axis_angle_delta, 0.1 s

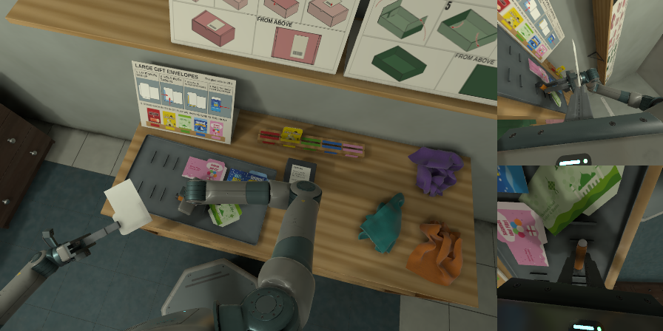R 498 -59 39, 21 27 -94, -79 61 0, 22. L 428 161 195, 22 -97 11, -34 3 94, 0. Base. Camera 179 -219 1131, 34 -10 -93, -26 -96 1

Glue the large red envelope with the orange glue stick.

right position: -0.1 -1.2 3.1; rotation: 0.36 0.44 -0.83 13.8; gripper: 0.0
left position: 0.0 0.0 0.0
